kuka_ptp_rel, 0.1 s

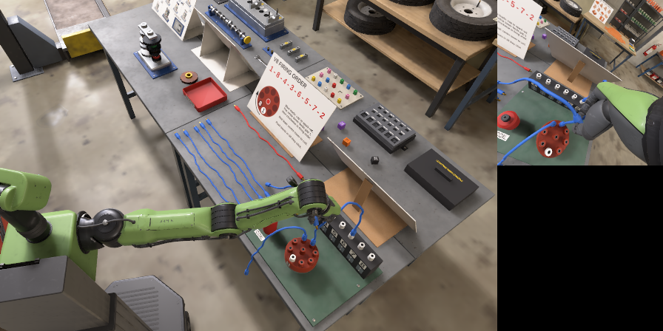R joints 102 96 47 -114 -28, 6 -773 1132, -7 20 -98, 33 -92 -21, 4, tips 16 34 124, 15 60 125, 7 46 62, -10 43 55. Torso joints 601. Base. Camera -457 -487 2113, 58 -10 -81, -16 -99 0

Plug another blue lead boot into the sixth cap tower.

PTP_REL {A1 6.11, A2 1.52, A3 0.66, A4 0.33, A5 0.08}
GRIP(0.0)
SET_thumb({thumb_x 0.5, thumb_y 3.6, thumb_z -1.9})
SET_index({index_x 1.0, index_y -3.0, index_z -1.9})
